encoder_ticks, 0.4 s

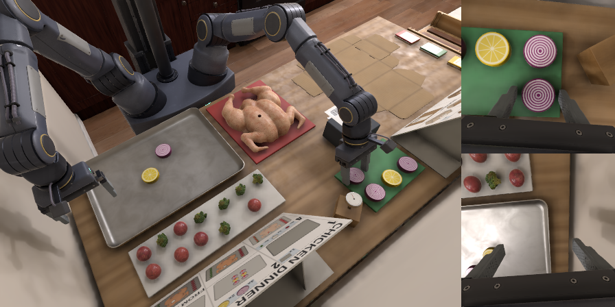R joints 14 20 -6 82 -18 72 -16, 460 -417 153, 0 0 -100, 0 -100 0, 110. L joints 1 64 -3 42 -19 54 3, 742 240 26, 34 0 -94, 0 -100 0, 67. Torso joints 492. Base. Camera 905 -255 742, -51 28 -82, 56 83 -7
2210,2273,1977,2976,1848,2873,1871,110,2055,2775,2009,2522,1837,2668,2081,67,492,0,0,2048

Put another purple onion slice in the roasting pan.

2210,2273,1977,2976,1848,2873,1871,110,2054,2776,2009,2521,1837,2669,2081,56,492,0,0,2048
